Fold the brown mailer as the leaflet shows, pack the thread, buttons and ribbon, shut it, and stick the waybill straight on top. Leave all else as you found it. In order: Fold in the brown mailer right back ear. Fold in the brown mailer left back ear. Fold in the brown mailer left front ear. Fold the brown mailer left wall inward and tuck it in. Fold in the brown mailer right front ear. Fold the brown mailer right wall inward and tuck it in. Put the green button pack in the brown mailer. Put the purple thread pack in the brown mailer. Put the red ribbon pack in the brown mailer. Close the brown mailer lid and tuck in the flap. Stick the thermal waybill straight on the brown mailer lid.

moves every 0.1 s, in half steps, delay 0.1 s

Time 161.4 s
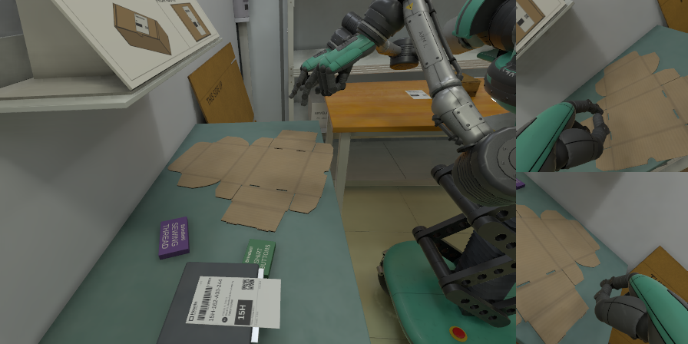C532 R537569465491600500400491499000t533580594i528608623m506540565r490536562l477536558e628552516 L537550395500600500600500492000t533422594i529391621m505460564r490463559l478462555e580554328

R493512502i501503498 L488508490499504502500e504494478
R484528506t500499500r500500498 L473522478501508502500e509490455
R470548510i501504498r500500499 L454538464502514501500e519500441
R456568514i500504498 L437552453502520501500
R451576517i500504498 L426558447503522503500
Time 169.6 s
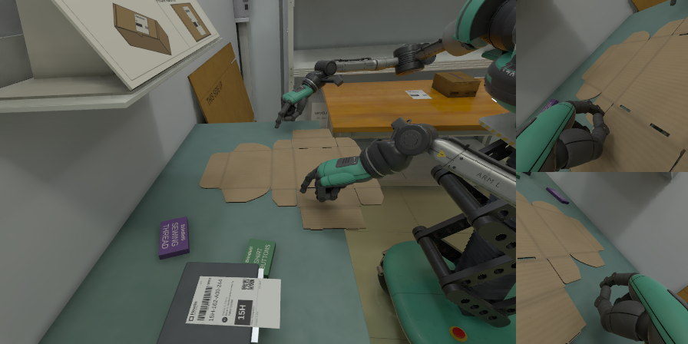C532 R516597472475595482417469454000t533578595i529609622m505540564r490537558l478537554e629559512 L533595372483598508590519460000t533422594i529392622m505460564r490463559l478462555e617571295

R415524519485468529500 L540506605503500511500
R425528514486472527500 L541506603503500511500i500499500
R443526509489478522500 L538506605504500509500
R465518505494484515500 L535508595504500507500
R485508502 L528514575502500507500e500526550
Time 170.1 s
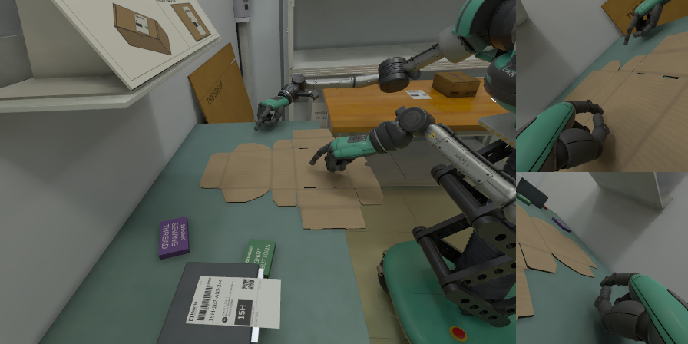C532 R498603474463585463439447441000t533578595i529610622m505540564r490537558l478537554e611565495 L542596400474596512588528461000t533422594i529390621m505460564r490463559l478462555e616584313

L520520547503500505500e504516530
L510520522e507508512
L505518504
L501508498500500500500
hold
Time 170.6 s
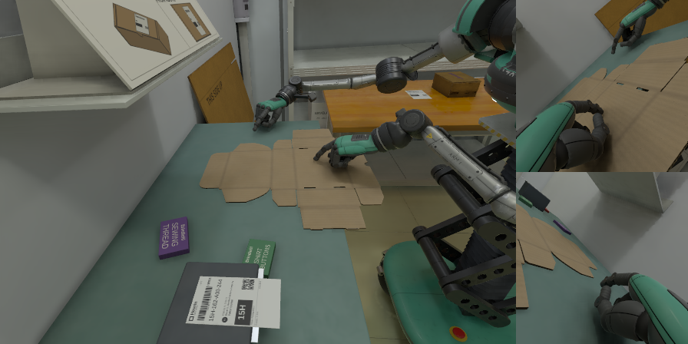C532 R498603474463585463439447441000t533578595i529610622m505540564r490537558l478537554e610565495 L545600406472595513587531462000t533422594i529389621m505460564r490463559l478462555e617586317

L500502500
Li499502501
L500504500
L500506500
L500508500
L498510499
L499512498i500503501
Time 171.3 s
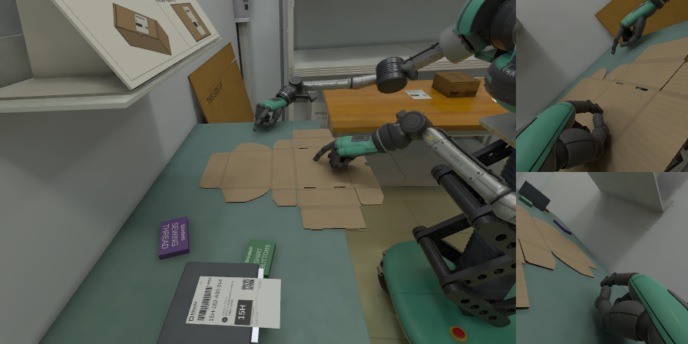C532 R498603474463585463439447441000t533578595i529610622m505540564r490537558l478537554e610565495 L545601407471595513587532462000t533422594i529388621m505460564r490463559l478462555e618586317

hold
Li500505502
Li499506502
hold
L500510500i499507502
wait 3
L500512500
L500514500i499507503
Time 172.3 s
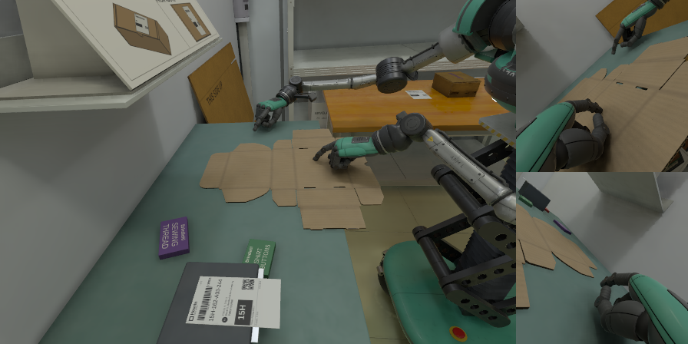C532 R498603474463585463439447441000t533578595i529610622m505540564r490537558l478537554e610565495 L545601407471595514587532462000t533422594i529388620m505460564r490463559l478462555e618586317

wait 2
Li500509504
hold
Li500511504
L499514498i500511504
Li500511504
L498516499497500497500i499512504
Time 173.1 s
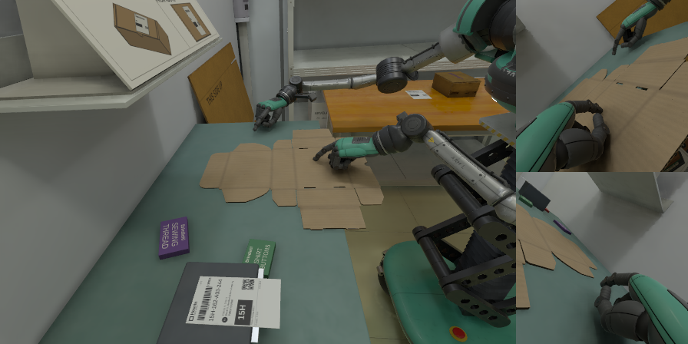C532 R498603474462585463439447441000t533578595i529610622m505540564r490537558l478537554e610565495 L545601407470594514586533462000t533422594i529388621m505460564r490463559l478462555e619586316

L498518499495500503500i499512504
L498522499495500509500i499512504
L496524499497498516500
L496524499498498522500i499512504
L496522499497500524500
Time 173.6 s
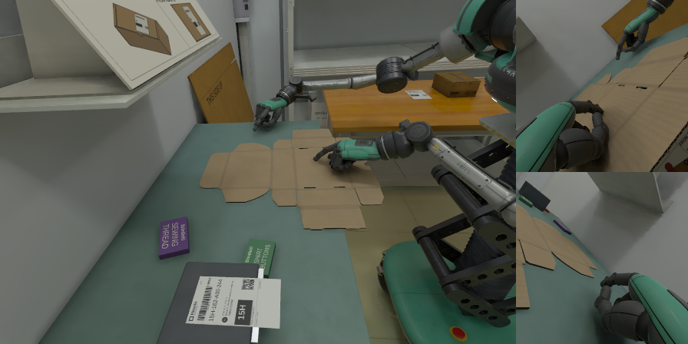C532 R498603474462585463439447441000t533578595i529610622m505540564r490537558l478537554e610565495 L544603407455588515580547463000t533419591i529392622m505460564r490463559l478462555e624587315

L494520498497500524500t500503504
L494518498499500527500t500504505
L494518498498500529500t500505505i499508502
L494518498499498527500t500506506
L494516498499498525500t500506507
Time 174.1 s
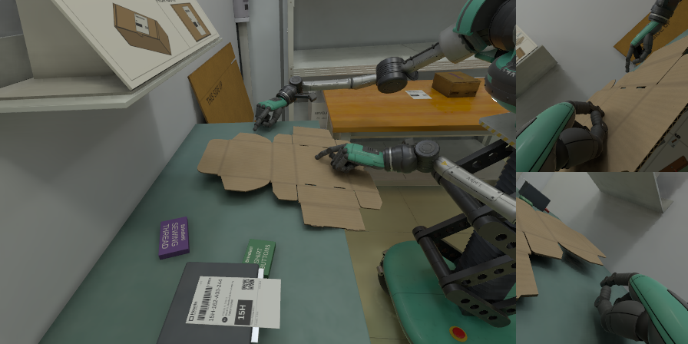C532 R498603474462585463439447441000t533578595i529610622m505540564r490537558l478537554e610565495 L542603407433573516565567464000t533419591i529395623m505460564r490463559l478462555e632590315

L494516498498500520500t500507508i499506501
L494514498499500512500t500507508i499505501
Lt500508508i500504501
Li500502501
Lt500508508i500501500
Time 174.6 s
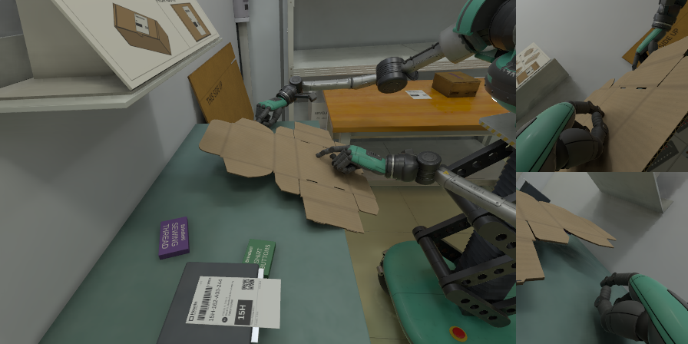C532 R498603474462585463439447441000t533578595i529610622m505540564r490537558l478537554e610565495 L542603407426565517557574465000t533420593i528395623m505460564r490463559l478462555e636591316

Lt500508508i500501500
R499502496 Li500501500
R499504483 Lt500509508i500501500
R499506466 Li501500500
R497506451 Lt500509508i501500500
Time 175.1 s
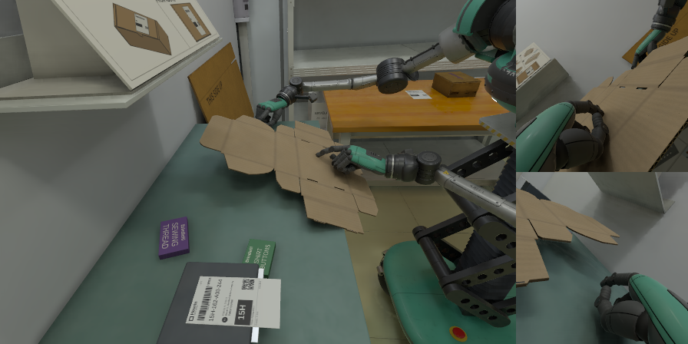C532 R498603470463585463439447441000t533578595i529610622m505540564r490537558l478537554e611566494 L542603407426565517557574465000t533422594i528393622m505460564r490463559l478462555e636591316

R498506443499500502500 Lt500508508i500500501
R498508441 Lt500508508i499500500
R498506443498498501500 Li500499500
R497502447495496503500
R496502451494496507500
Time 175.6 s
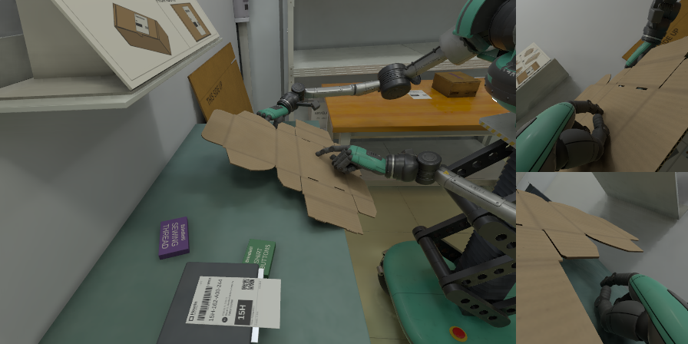C532 R498604455461584461441445441000t533578595i529610622m505540564r490537558l478537554e611570491 L542603407426565517557574465000t532422595i529390621m505460564r490463559l478462555e636591316

R496500455494498507500
R497500462494498505500
R496500470495498503500e496502491
R497502480497498503500
Lt500507507
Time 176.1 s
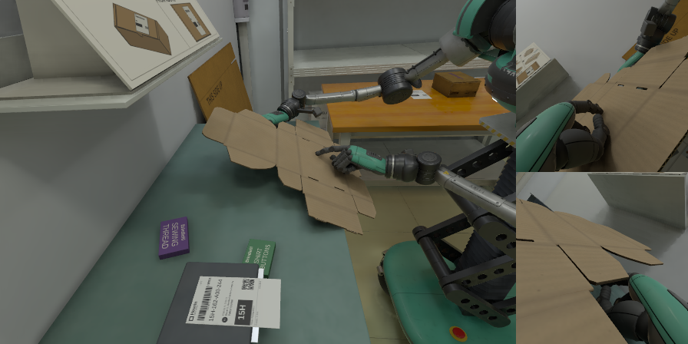C532 R497604445458580456445440442000t533578595i529610622m505540564r490537558l478537554e611572487 L542603407426565517557574465000t533423595i529389621m505460564r490463559l478462555e636590316

R499502498
Li500502501
Lt500506507
Li500503501
hold
R498504499 Lt500506506
hold
Lt500506505
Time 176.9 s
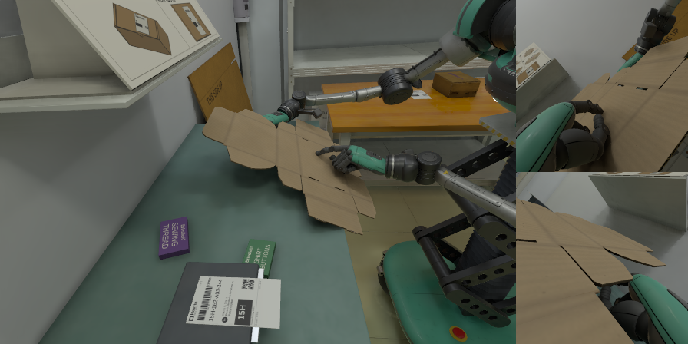C532 R497604445458580456445440442000t533578595i529610622m505540564r490537558l478537554e611572487 L542603407426565517557574465000t533423596i529390621m505460564r490463559l478462555e636590316

Li500503501
Lt500505505
hold
L495518496496498493500t500505505
L497522497496498486500
L497526497496498478500i500505502
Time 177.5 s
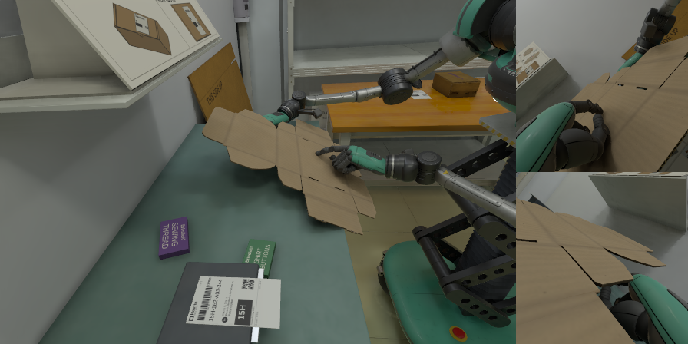C532 R498604445458580456445440442000t533578595i529610622m505540564r490537558l478537554e611572487 L542603407428567516559573465000t532421594i529388620m505460564r490463559l478462555e635590316

L497526497494500471500
L497528497493500467500t501508508
Ri500501499 L497530497492498464500t501509509i500509503
L497532497492498464500t501510509
L497534497490498462500t501511510
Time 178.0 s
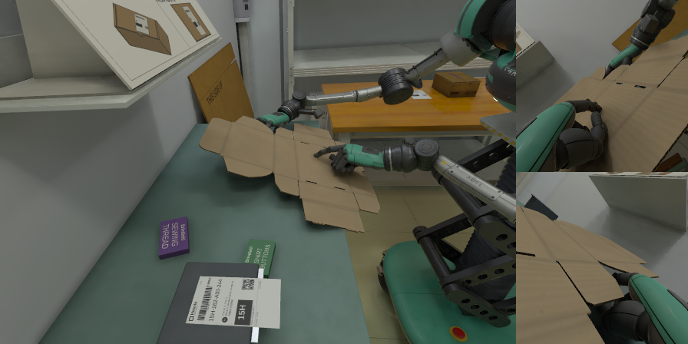C532 R498604445458580456445440442000t533578595i529609622m505540564r490537558l478537554e611573486 L543604407445582516574557464000t532419592i529384619m505460564r490463559l478462555e629589315

L497534497489500459500i499513505
L497534497488500461500t501511511i499515506
L497536497489498466500i500517507
L499538498490498470500t501510510
L499540498i499518507
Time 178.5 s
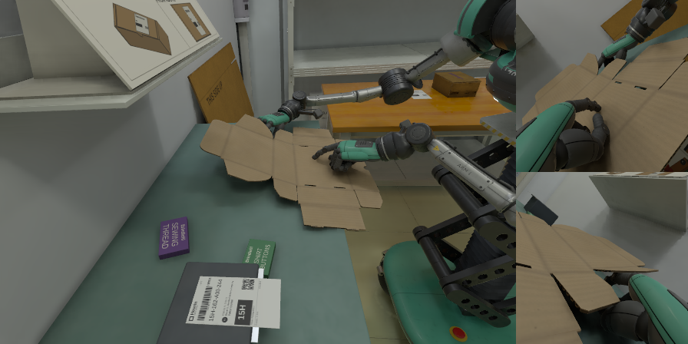C532 R498604445458579456445439442000t533578595i529609621m505540564r490537558l478537554e611573486 L545603407464592517584540463000t533422594i529384618m505460564r490463559l478462555e623588317

L499540498489500482500i499519507
Ri500502499 Li500517506
Lt500508507i500518506
Li499519506
Rt500500499 Lt500507506i499520506
R496500499 Li499520506
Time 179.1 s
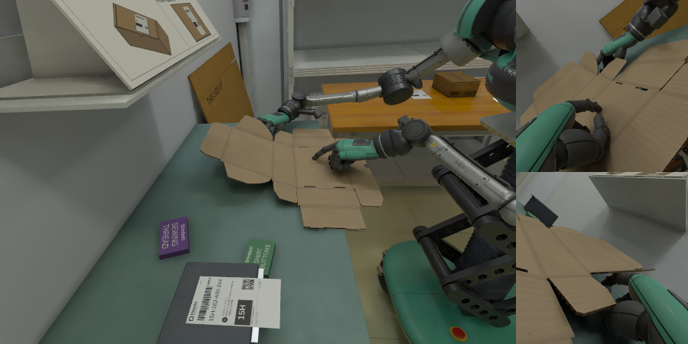C532 R498604445458579456445439442000t533578595i528609621m505540564r490537558l478537554e611573486 L545602407467593517585537463000t533424596i529385619m505460564r490463559l478462555e622587317

R497486497498498501500 L499542498t500506506i499521506
R502472492494494505500t500501500i501503500 L499540498
R513458491493486504500 Lt500505505
R524450495493478502500 L501540496t500504504i499521507
R534452497497470497500i502502499 L501538496i499522507
